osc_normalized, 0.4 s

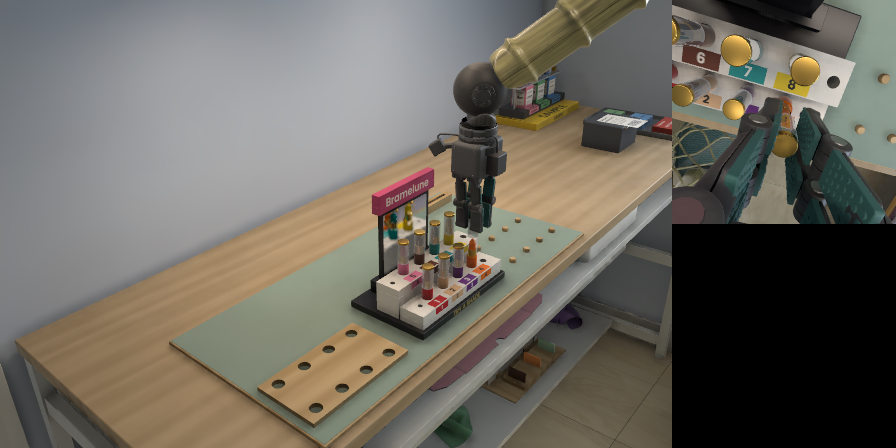R 634 -224 1008, 0 0 -100, 0 -100 0, 15. Base. Camera 82 685 1519, 63 -64 -44, -73 -68 -5

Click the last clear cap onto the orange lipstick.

[0.000, -0.002, -0.119, 0.000, 0.000, 0.000, 0.99, 0.000, 0.000, 0.000]
